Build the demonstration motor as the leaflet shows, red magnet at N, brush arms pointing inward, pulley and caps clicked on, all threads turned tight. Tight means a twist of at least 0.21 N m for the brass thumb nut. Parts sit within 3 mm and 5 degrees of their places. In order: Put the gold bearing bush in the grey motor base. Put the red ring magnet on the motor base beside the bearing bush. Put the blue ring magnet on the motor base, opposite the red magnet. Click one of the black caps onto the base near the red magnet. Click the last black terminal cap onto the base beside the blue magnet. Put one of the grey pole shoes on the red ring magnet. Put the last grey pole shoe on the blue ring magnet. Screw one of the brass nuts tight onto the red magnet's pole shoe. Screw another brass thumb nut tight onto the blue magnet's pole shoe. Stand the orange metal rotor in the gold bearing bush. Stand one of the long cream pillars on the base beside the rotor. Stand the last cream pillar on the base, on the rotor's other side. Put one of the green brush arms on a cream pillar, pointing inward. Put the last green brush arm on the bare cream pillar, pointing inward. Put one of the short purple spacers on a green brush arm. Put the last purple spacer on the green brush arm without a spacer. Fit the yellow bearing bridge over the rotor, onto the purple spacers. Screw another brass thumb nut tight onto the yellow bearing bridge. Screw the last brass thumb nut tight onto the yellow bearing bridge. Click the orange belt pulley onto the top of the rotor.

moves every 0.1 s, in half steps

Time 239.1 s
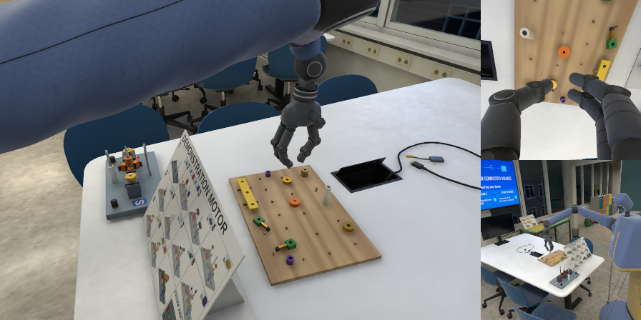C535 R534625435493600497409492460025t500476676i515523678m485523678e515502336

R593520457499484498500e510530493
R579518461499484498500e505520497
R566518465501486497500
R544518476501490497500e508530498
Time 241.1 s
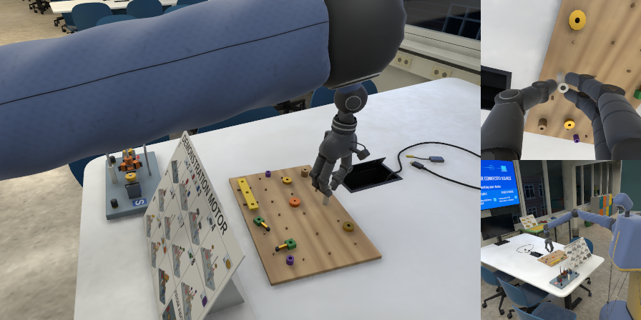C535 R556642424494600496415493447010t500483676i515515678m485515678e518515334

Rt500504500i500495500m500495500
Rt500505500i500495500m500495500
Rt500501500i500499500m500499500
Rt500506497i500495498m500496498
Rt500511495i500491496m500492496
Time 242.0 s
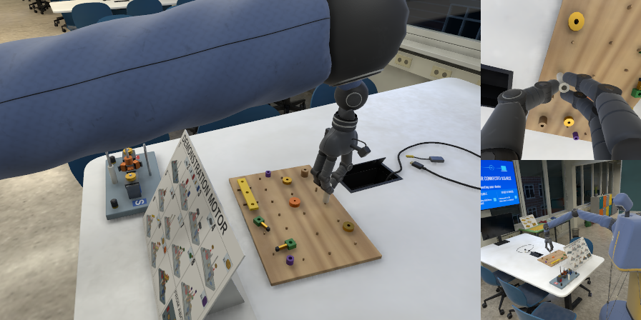C535 R556639424494600496416493447001t500487676i515512678m485510677e518513333

R478450504500490500500m500492497
R456452509500480500500
R432454516500470500500e492470506
R410456519500466500500e489464509
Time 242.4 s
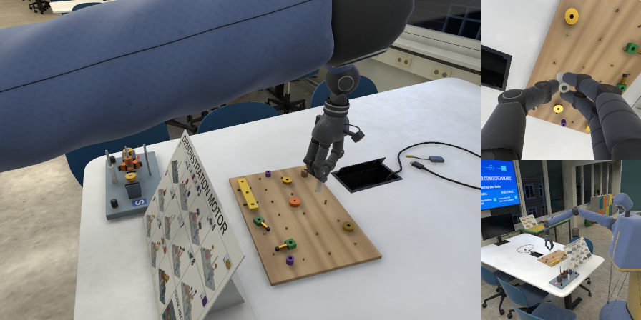C535 R548630426495600496424493436001t500487676i515512678m485510677e517507332

R400458522500466500500
R394460524500466500500
R393464525498466501500
R393466525498466501500
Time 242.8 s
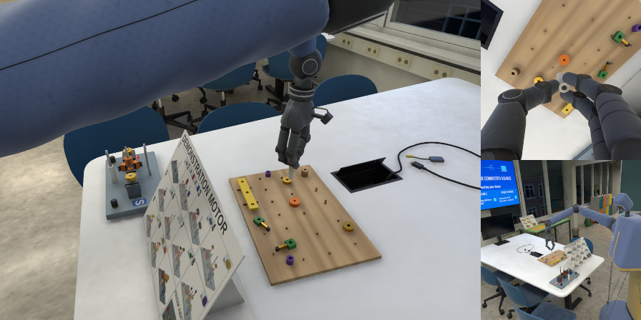C535 R527622431497600495442494419001t500487676i515512678m485510677e515499333

R393470525499468503500e483474530
R392470523499468503500
R393470525500470500500
R391474526500470500500
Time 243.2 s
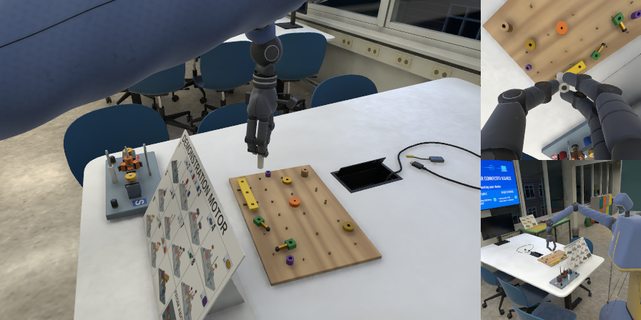C535 R505616436498600494462494408001t500487676i515512678m485510677e511493338

R392476523499470503500e477480541
R390476524499468503500e474476543
R388476525501468502500e473478546
R391476526500470500500e472482548
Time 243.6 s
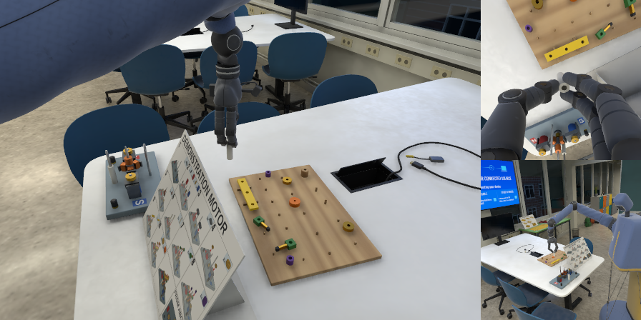C535 R483612442499600494484494402001t500487676i515512678m485510677e505488347

R393478525500470500500e468480550
R391480526499468503500
R392480523499468503500
R390480524501468502500
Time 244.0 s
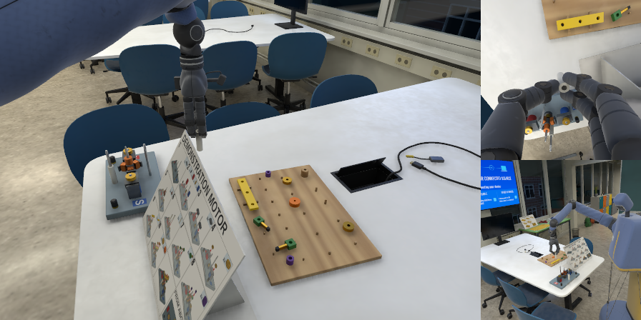C535 R460608447501600493507493400001t500487676i515512678m485510677e498483358

R390484524500470500500e458484557
R388484525500468500500e451480560
R390486524500466500500e451484560
R394488524501466502500e453488555
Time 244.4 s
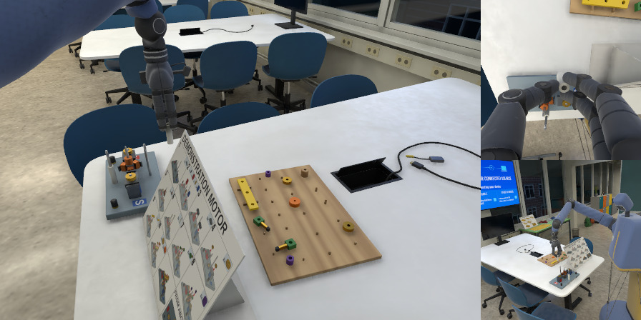C535 R438605452503600494530493405001t500487676i515512678m485510677e488478370

R402492521499468503500
R420496517498472501500
R440500512500476500500
R459504508501482502500
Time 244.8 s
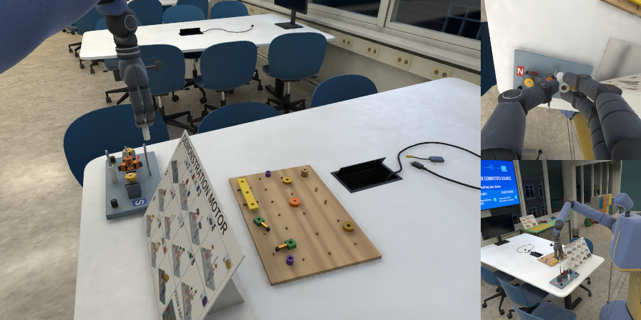C535 R421604457504600494549493413001t500487676i515512678m485510677e478476381

R478506504501490502500
hold
hold
hold
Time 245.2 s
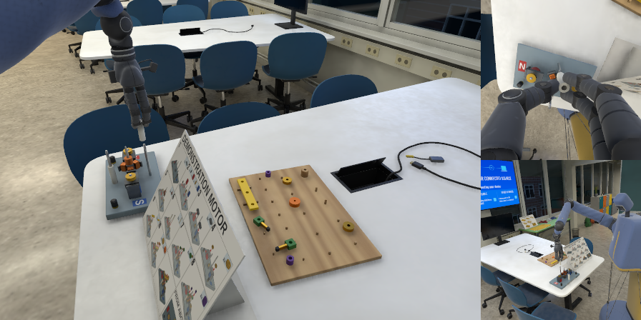C535 R419605457503600494553494415001t500487676i515512678m485510677e477477382

R496506500499500498500
R496512500498500496500
R495514503497500495500
R496512502i500486494m500493497
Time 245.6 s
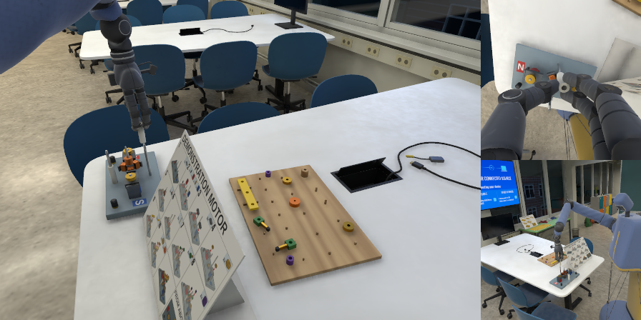C535 R418608457505600493553492416001t500487676i515512678m485510677e475478385

R497508499498500496500
R499506498
R497504499
R496504500
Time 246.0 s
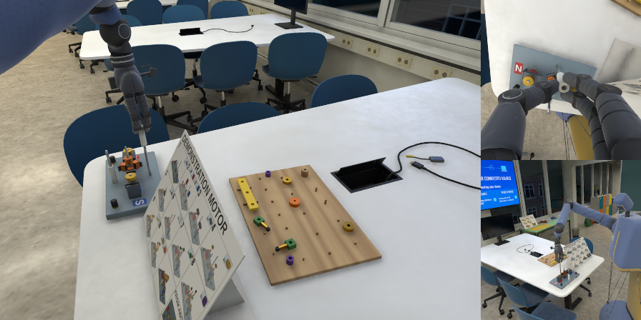C535 R419610457507599492553490416001t500487676i515512678m485510677e474479386

R496502502
R498500501
hold
hold
